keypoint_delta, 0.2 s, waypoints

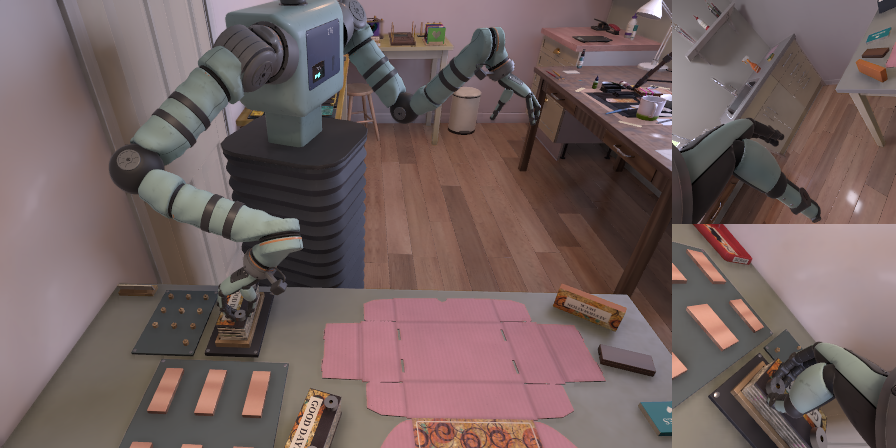R -210 620 594, 0 100 0, -100 0 -3, 16, tips 12 25 104, 20 54 105, 5 53 105. L 456 403 1061, 0 100 0, -92 0 40, 81, tips 13 10 103, 18 -89 104, 3 -90 105. Base. Camera 1519, -1 57 82, 100 3 0

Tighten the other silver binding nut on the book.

R501500498482500493516500510t502514496i499491498m500493498 L501500499 B500500500
